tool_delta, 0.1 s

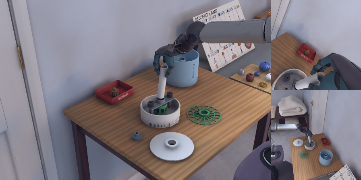R 89 654 1210, -7 99 8, -69 -11 71, 19, tips 15 28 124, 24 60 125, 6 64 125, -10 42 56, -22 42 51. Base. Camera 867, -1 52 86, 100 2 0

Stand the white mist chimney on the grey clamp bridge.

R500499505500500500485t501516495i499492497m500491496r500500500l501499501 B500500500
